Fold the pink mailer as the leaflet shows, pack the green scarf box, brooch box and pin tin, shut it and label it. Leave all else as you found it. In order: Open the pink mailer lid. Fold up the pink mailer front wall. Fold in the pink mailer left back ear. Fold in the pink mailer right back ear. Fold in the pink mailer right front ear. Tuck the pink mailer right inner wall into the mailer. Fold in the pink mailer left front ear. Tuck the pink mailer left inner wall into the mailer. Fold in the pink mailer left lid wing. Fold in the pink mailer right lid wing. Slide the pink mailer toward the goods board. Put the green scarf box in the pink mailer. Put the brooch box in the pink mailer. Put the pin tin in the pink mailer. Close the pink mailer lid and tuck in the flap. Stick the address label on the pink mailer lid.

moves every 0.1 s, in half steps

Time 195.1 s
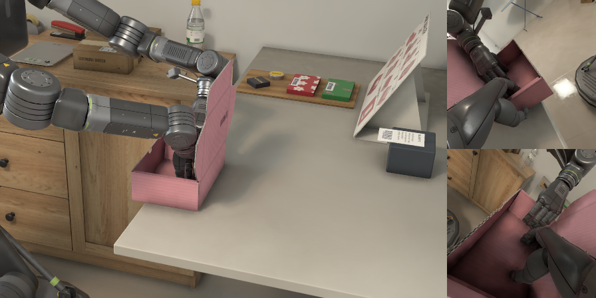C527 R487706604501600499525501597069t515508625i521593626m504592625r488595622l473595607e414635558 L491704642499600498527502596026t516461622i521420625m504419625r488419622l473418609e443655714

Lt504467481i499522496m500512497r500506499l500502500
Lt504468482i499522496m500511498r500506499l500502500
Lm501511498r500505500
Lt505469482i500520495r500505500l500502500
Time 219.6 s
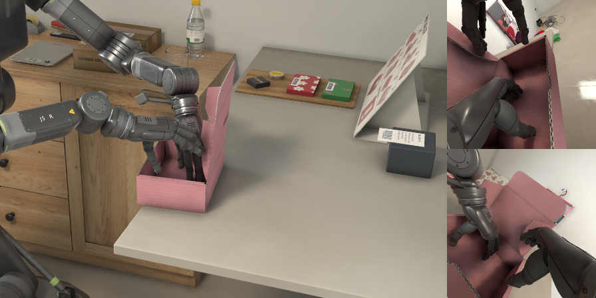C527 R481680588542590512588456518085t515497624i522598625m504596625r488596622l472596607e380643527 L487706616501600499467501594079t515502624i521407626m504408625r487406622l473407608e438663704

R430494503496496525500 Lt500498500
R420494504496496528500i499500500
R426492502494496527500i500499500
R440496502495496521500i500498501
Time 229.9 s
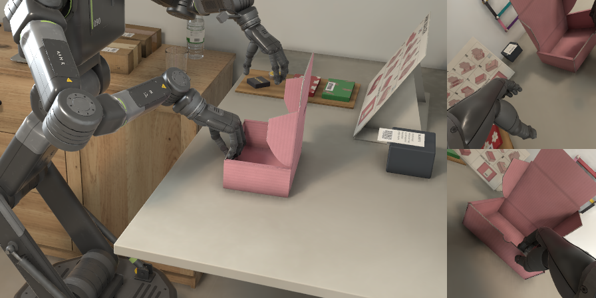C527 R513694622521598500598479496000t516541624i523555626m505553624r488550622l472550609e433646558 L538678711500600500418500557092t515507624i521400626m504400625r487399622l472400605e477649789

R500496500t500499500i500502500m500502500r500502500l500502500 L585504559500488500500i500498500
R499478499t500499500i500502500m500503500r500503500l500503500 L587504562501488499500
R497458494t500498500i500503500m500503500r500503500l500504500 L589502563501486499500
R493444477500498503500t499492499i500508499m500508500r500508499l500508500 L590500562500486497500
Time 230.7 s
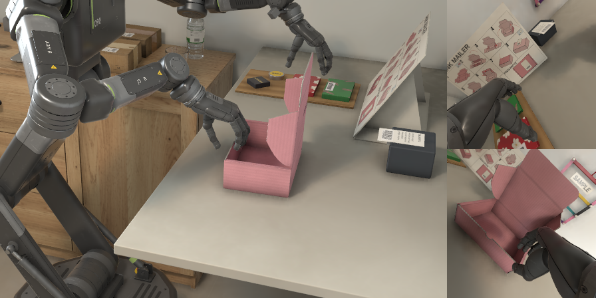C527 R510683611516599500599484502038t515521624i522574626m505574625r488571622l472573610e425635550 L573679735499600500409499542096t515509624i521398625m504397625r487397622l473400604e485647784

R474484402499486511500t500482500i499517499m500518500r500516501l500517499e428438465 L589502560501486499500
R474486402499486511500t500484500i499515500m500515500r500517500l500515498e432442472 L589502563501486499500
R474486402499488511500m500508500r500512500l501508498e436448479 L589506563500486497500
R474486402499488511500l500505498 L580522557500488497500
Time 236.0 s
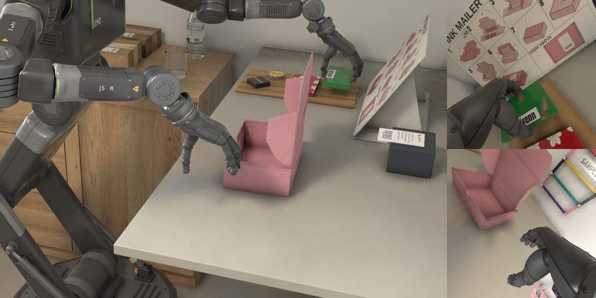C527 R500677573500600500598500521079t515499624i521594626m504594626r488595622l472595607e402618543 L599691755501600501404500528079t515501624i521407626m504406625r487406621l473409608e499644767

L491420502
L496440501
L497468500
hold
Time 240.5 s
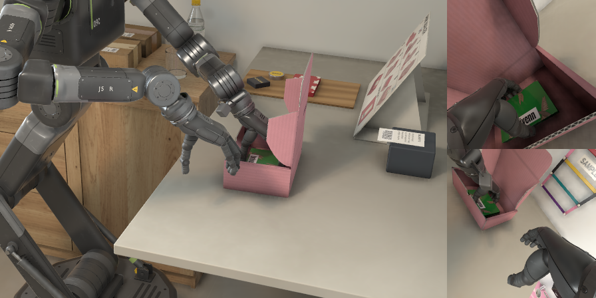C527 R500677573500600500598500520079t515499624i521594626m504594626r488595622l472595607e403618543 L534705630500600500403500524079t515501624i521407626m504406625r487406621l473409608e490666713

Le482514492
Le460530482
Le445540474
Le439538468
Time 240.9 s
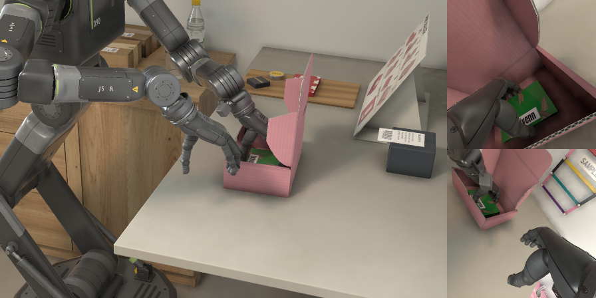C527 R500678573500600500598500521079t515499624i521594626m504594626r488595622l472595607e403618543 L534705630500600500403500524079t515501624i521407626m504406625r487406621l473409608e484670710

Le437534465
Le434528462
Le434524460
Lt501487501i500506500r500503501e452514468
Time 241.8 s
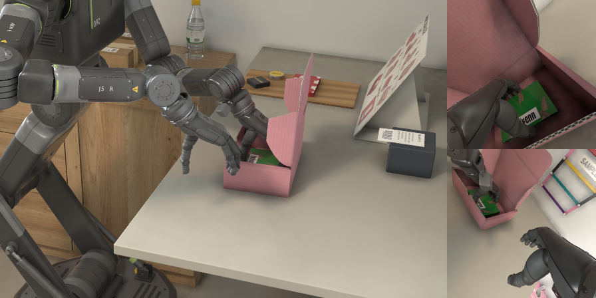C527 R500677573500600500598500521079t515499624i521594626m504594626r488595622l472595607e403618543 L534705630500600500403500524080t515501624i521407625m504406625r487407622l473409608e469677701

Lt500501500i500499500m500499500r500499500l500499500
L498500504t500501500i500498500m500498500r500498500
Lt500501500i500498500m500497500r500497501l500497499
Lt500502500i500497500m500497500r500497500l500497499
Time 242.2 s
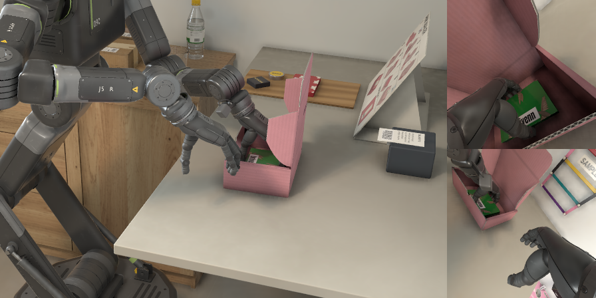C527 R500678573500600500598500521079t515499624i521594626m504594626r488595622l472595607e403618543 L534705630500600500403500523084t515503624i521404625m504404625r487404622l473408608e469677701

L500498503t500506500i500496501m500493500r500493500l500492496
Lt500505500i500496501l499491496
Li500496500m500496500
hold
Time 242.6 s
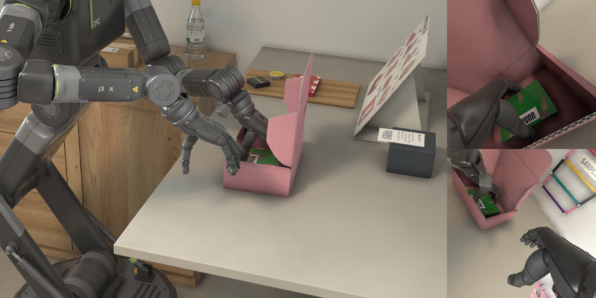C527 R500677573500600500598500521079t515499624i521594626m504594626r488595622l472595607e403618543 L534706630500600500403500523096t515509624i521399626m504398625r487397622l472400604e469677701

hold
hold
L499484501e508496500
L497458503e531488507
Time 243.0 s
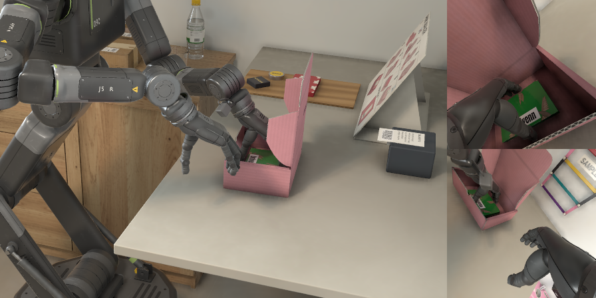C527 R500678573500600500598500521079t515499624i521594626m504594626r488595622l472595607e403618543 L533704630500600500403500523096t515509624i521398625m504398625r487397622l472398604e470677702

L496428504e552476516
L494410508500502500500e568464519
L482408522500506500500e572464535
L461424543500514500500e564474563
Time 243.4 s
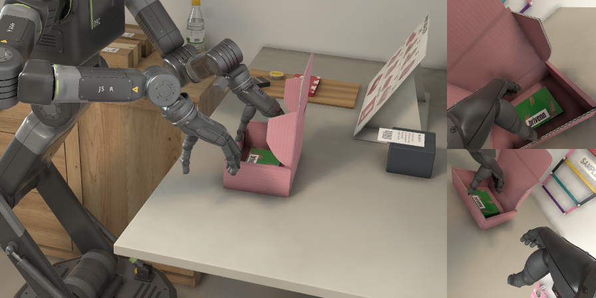C527 R500678572500600500598500520079t515499624i521594626m504594626r488595622l472595607e403618543 L531688632501600500403501525096t515509624i521397625m504398625r487397622l472398604e481671706

L445446568501520501500e542494580
L440460586500522503500e534496598
L452472599500516503500e536488610
L473482608e529484614
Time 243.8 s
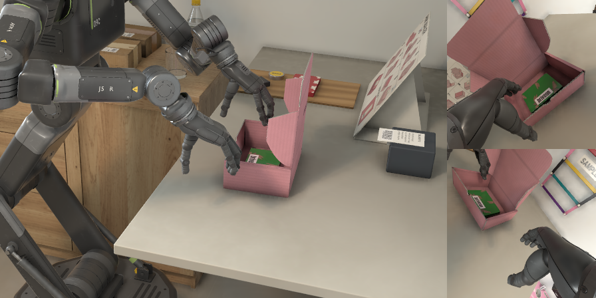C527 R500677573500600500598500521079t515499624i521594626m504594626r488595622l472595607e403618543 L521680648501600500407501537096t515509624i521397625m504398625r487397622l472398604e489670725

L494490613
L505492614501498501500
L511492614501494501500
L513492614500492500500
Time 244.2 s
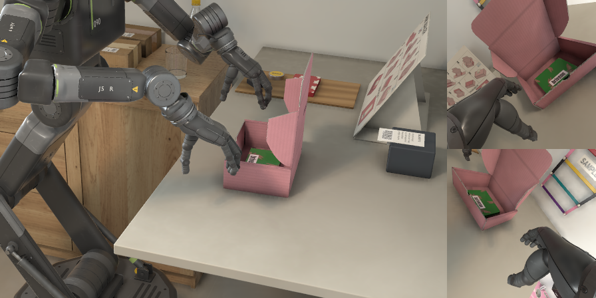C527 R500677573500600500598500521079t515499624i521594626m504594626r488595622l472595607e403618543 L522679670500600500406500535096t515509624i521397625m504398625r487397622l472398604e489669745

L515494616500490500500
L515496613500486500500
L516498611501480501500e471478593
L518500610501476501500
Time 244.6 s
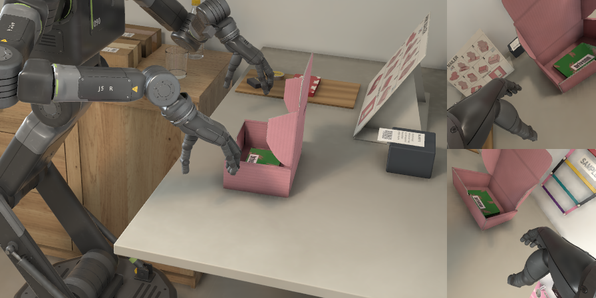C527 R499677573500600500598500521079t515499624i521594626m504594626r488595622l472595607e403618543 L525679692500600500403500525096t515509624i521397625m504398625r487397622l472398604e483666764

L521500613500470500500
L519502612500468500500
L521502613500466500500
L521502610500468500500
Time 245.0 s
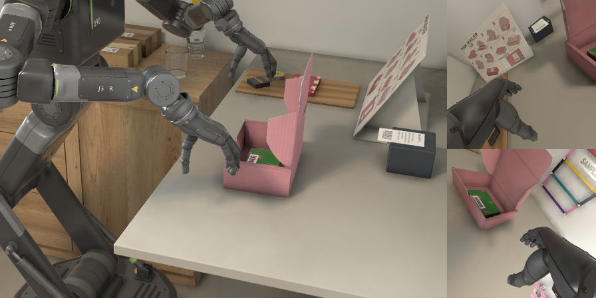C527 R499677573500600500598500521079t515499624i521594626m504594626r488595622l472595607e403618543 L529679714500600500400500504096t515509624i521397625m504398625r487397622l472398604e475661780

L522502612500468500500
L521504613503466500500
L521504613503466500500e458450561
L521502610500466500500
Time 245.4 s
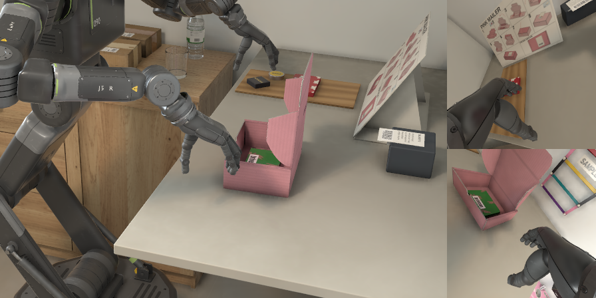C527 R499677573500600500598500521079t515499624i521594626m504594626r488595622l472595607e403618543 L532680733500600500401500484096t515509624i521397625m504398625r487397622l472398604e466653793

L521502610500468500500
L521502610500466500500e458472535
L520510606501468499500e460484525
L519528599501470499500
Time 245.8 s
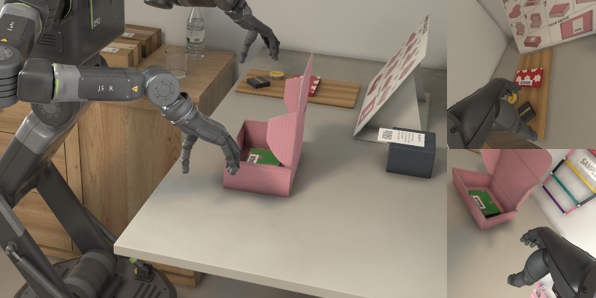C527 R499677573500600500598500521079t515499624i521594626m504594626r488595622l472595607e403618543 L536681754500600500407500462096t515509624i521397625m504398625r487397622l472398604e458646801

L516546577503476500500
L507560544501486501500
L502556514
L500534500
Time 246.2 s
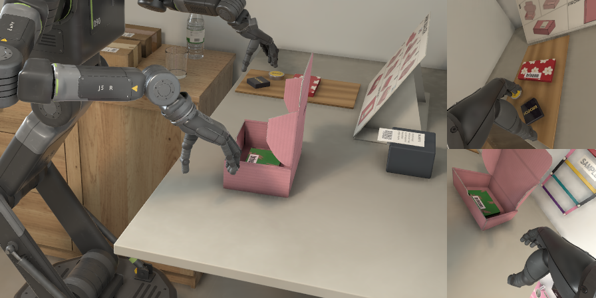C527 R499677573500600500598500520079t515499624i521594626m504594626r488595622l472595607e403618543 L538692765500600500412500453096t515509624i521397625m504398625r487397622l472398604e453648801

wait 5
L501500499
hold
L501500499
hold
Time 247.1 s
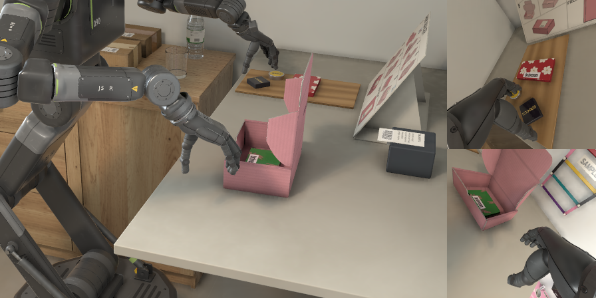C527 R499677573500600500598500521079t515499624i521594626m504594626r488595622l472595607e403618543 L538692764500600500412500453096t515509624i521397625m504398625r487397622l472398604e453649801

hold
L501516501t500496500m500503500r500501500l500502501
L500532503500502500500t500491500i500506500m500508500r500507500l500506503
L500542503t500487500i500510500m500512500r500511500l500509504
L500538503t500489500i500511500m500512500r500511500
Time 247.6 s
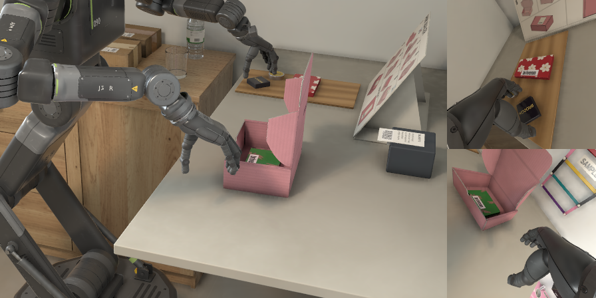C527 R499677573500600500598500521079t515499624i521594626m504594626r488595622l472595607e403618543 L538697765500600500411500454081t515500624i521404626m504405625r487403622l472403606e452651800

L499536501500502500500t500494500i500509499m500505500r500504500l500507503
L497532500t500497500i500504500m500504500r500504500
L500518500t500497500i500499500m500501500r500503500
L501506499t500499500i500501500m500502500
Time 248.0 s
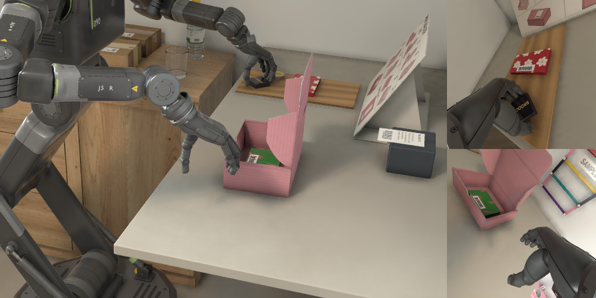C527 R499677573500600500598500521079t515499624i521594626m504594626r488595622l472595607e403618543 L538704765500600500411500454067t515494624i521411625m504412625r487410622l472410609e451653799

hold
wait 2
Lt500495500i500505500m500505500r500504500l500504500
Li500506500
Lt500495500m500505500r500504500l500504500
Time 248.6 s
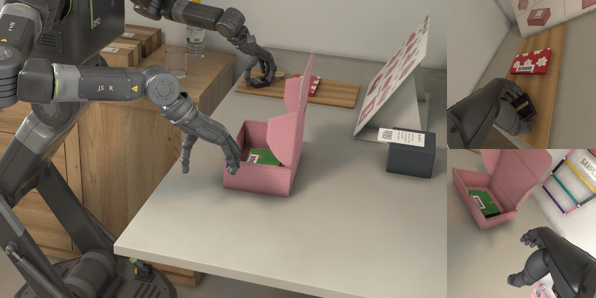C527 R499677573500600500598500521079t515499624i521594626m504594626r488595622l472595607e403618543 L538704765500600500411500454059t515490624i521416625m504416625r487414622l472414609e451653799

Lt500496500i500505500m500505500r500505500l500504500
Lt500496500i500505500m500505500r500505500l500505500
Lt500496500i500505500m500505500r500505500l500505500
Lt500498500i500501500m501500500r500506500l500505500
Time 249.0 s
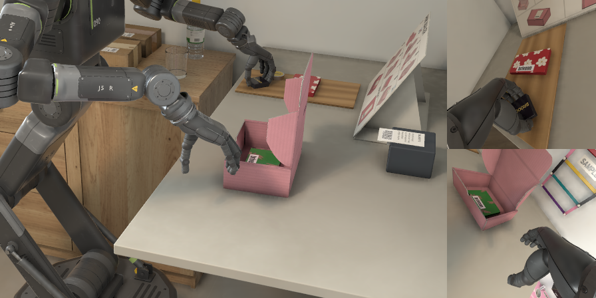C527 R499677573500600500598500521079t515499624i521594626m504594626r488595622l472595607e403618543 L538704765500600500411500454052t515488624i521421625m504421625r487420622l473419609e451653799

Lt500493500i500502500
Lt500489499i500503500m500501500r500502499
Lt500487499i500505500
Li500506499m499504499l500502500
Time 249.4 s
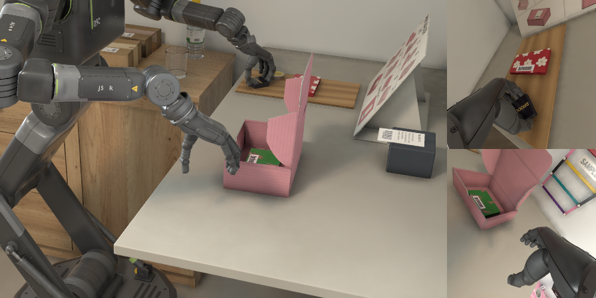C527 R499677573500600500598500521079t515499624i521594626m504594626r488595622l472595607e403618543 L538704765500600500411500454051t516486624i521420625m504420626r487421622l473422609e451653799

Lt500488498i500507499m500505499
Ll500502500
hold
L499484501m500503500
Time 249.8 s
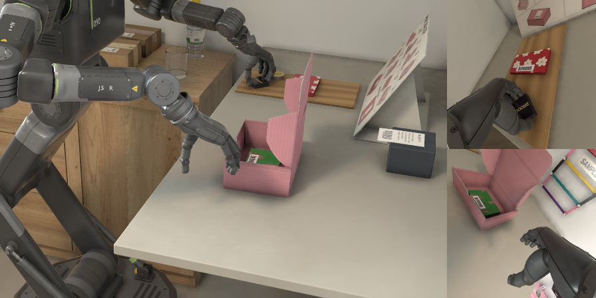C527 R499677573500600500598500521079t515499624i521594626m504594626r488595622l472595607e403618543 L538704765500600500411500454050t516486624i521421625m504421625r487421621l473424609e451653799

L496460501
L496434501e506466519
L494418503e509458522
L493416501e510458520
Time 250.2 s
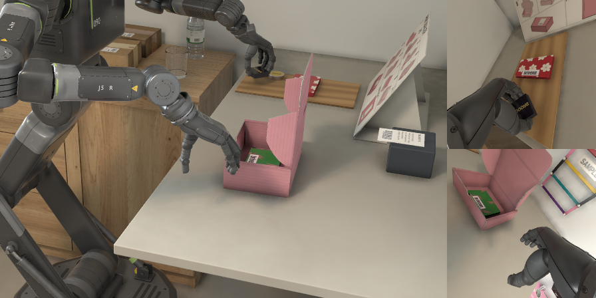C527 R499677573500600500598500520079t515499624i521594626m504594626r488595622l472595607e403618543 L537693765500600500411500454050t516486624i521421625m504421626r487421621l473424609e452648802

L493422501500500500500
L494442500
L497468500t499488499m500504499
hold
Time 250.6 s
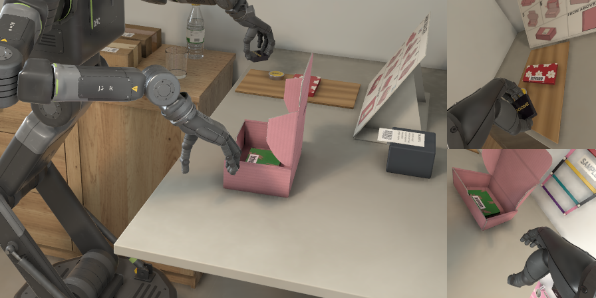C527 R499677573500600500598500521079t515499624i521594626m504594626r488595622l472595607e403618543 L536682765500600500411500454050t516486624i521421625m504421625r487421621l473424609e453643804

hold
L499498472500510500500
L495496440500520500500
L491496412500528500500
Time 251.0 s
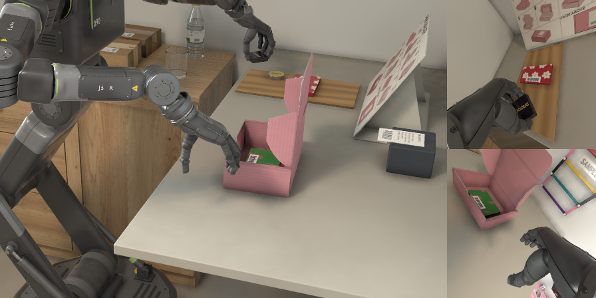C527 R499677573500600500598500521079t515499624i521594626m504594626r488595622l472595607e403618543 L536682760500600500408500460050t515486624i521421625m504421625r487421621l473424609e455643803

L490496399500532500500
L490496393500536500500
L490494393500536500500
L489496395500536500500
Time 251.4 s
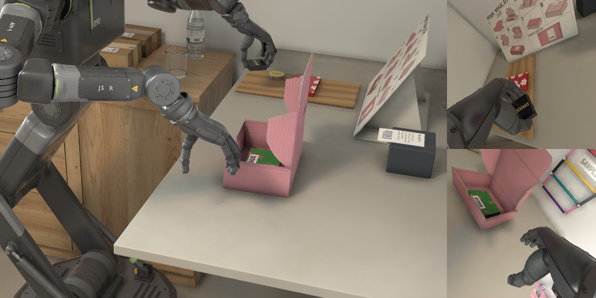C527 R499677573500600500598500520079t515499624i521594626m504594626r488595622l472595607e403618543 L534681741500600501402500481050t515486624i521421625m504421625r487421621l473424609e463649798

L488496393497536500500
L488496393497536500500
L489494395500536500500
L489494395500536500500
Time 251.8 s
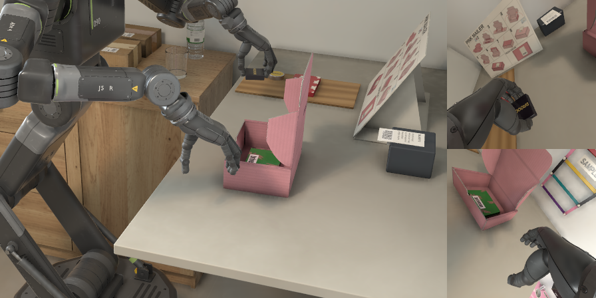C527 R499677573500600500598500521079t515499624i521594626m504594626r488595622l472595607e403618543 L532680720500600501400500506050t515486624i521421625m504421625r487421621l473424609e471657787

L487496396500536500500
L487496396499536501500
L487496396499534501500
L487496396499530501500
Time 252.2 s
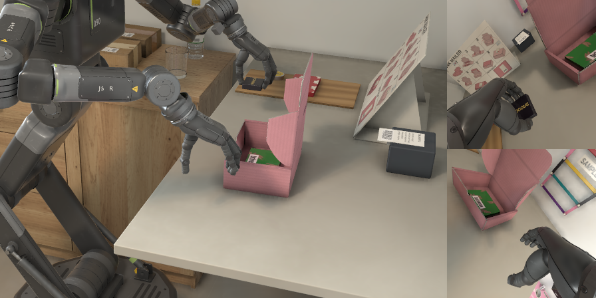C527 R500677573500600500598500521079t515499624i521594626m504594626r488595622l472595607e403618543 L530680701500600501404500527050t515486624i521421625m504421625r487421621l473424609e480663774

L487498396499524499500
L487498396499518499500
L486498394499512499500
L486500397
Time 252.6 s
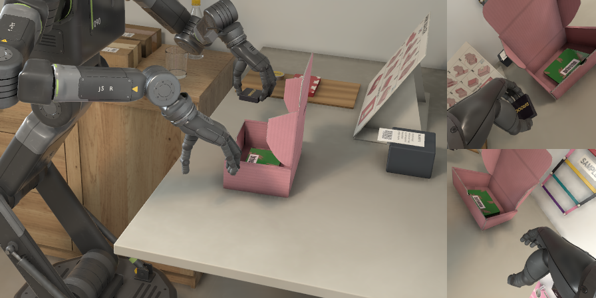C527 R500677573500600500598500521079t515499624i521594626m504594626r488595622l472595607e403618543 L528680681500600501409500541050t515486624i521421625m504421625r487421621l473424609e487667757

L486502397500502500500e525508405
L486502397
L486500397
L483500397e511496404
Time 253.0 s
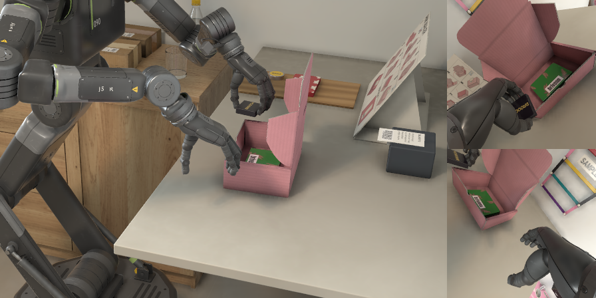C527 R500678573500600500598500521079t515499624i521594626m504594626r488595622l472595607e403618543 L525680657500600501410500543050t515486624i521421625m504421625r487421621l473424609e491668737

L483500397e520478415
L489502397e520472418
L496504399e510476416
L514512404e502480418
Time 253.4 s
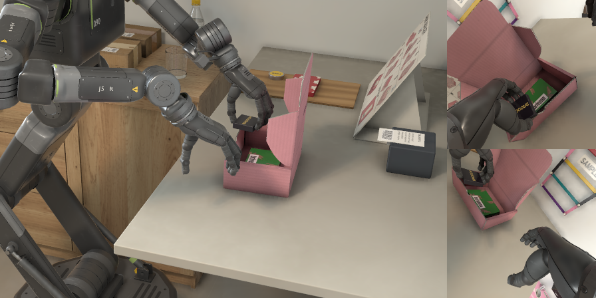C527 R500678573500600500598500520079t515499624i521594626m504594626r488595622l472595607e403618543 L523681637500600501410499543050t515486624i521421625m504421625r487421621l473424609e494664720

L533520414
L545542433
L544560453
L529572479
